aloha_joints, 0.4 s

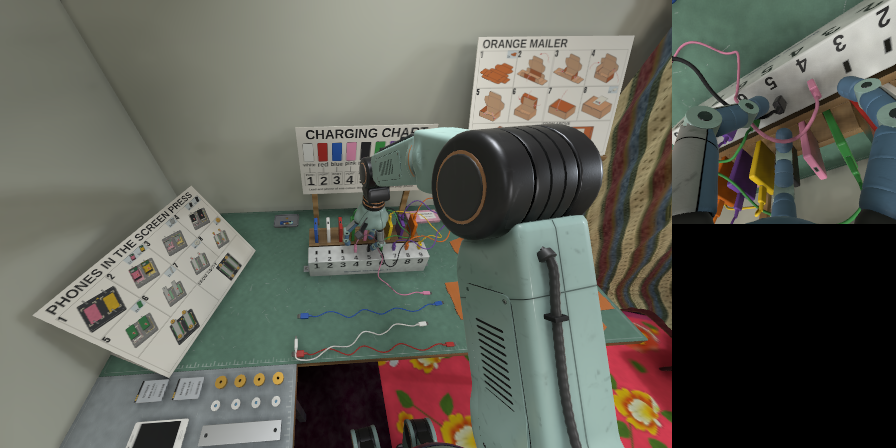R joints -5 29 89 -1 53 -21, 526 46 133, 0 0 -100, 90 44 0, 57, tips 0 -24 146, 53 31 147, -21 12 147. Torso joints 244. Base. Camera 55 201 695, 70 -8 -71, -12 -99 0
[-0.086, 0.501, 1.548, -0.018, 0.930, -0.363, 0.40, 0.000, -0.024, 0.146, 0.053, 0.031, 0.147, -0.021, 0.012, 0.147, 0.244, 0.000, 0.000, 0.000]

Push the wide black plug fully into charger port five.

[-0.082, 0.514, 1.556, -0.020, 0.909, -0.365, 0.40, 0.000, -0.024, 0.146, 0.053, 0.030, 0.147, -0.021, 0.012, 0.147, 0.244, 0.000, 0.000, 0.000]
